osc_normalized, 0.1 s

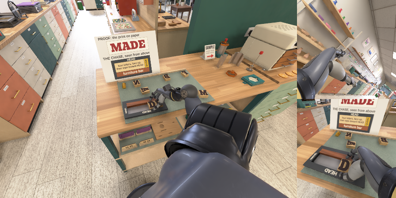R 366 -404 42, 33 48 -82, 83 -55 1, 37, tips 15 11 124, 16 81 125, 6 45 63, -10 42 56, -22 41 51. L 532 253 321, 90 -41 13, -35 -88 -33, 96, tips 15 12 123, 21 -106 124, 4 -106 125, -13 -107 122, -28 -104 102. Base. Head -49 47. Camera 102 -60 541, 45 -52 -73, -76 -65 0

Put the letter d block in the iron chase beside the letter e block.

[0.005, -0.001, 0.029, 0.000, 0.000, 0.000, 0.20, 0.000, 0.000, 0.000, 0.000, 0.000, 0.000, 0.000, 0.000, 0.006, 0.000, 0.000, 0.000, 0.000, 0.000, 0.000, 0.000, 0.000, 0.000, 0.000, 0.000, 0.000, -1.00, 0.000, 0.000, 0.000, 0.000, 0.000, 0.000, 0.000, 0.000, 0.000, 0.000, 0.000, 0.000, 0.000, 0.000, 0.000, 0.000, 0.000, 0.000, 0.000, 0.000]
